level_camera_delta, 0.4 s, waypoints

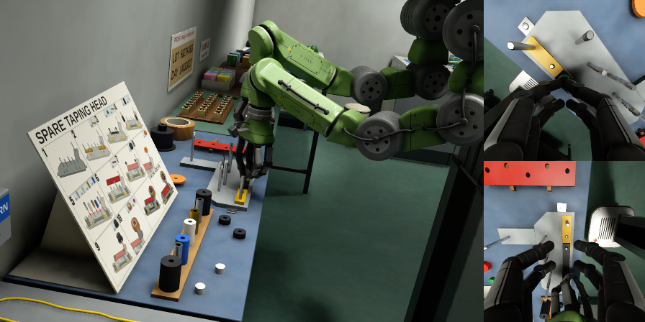R 81 395 1292, 0 100 0, 100 0 -8, 29, tips 18 -23 147, 18 22 146, -18 23 146, -18 -23 146. L 83 468 1156, -1 100 0, -62 -1 79, 2, tips 18 7 147, 18 -12 147, -18 -6 147, -18 10 147. Base. Camera 525, 5 35 93, 99 -13 0

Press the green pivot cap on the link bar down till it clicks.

R500500500500500500499t500500500i500500500m500500500r500500500 L502520499500500499498t500493497i500510496m500510496r500490497 B500500500
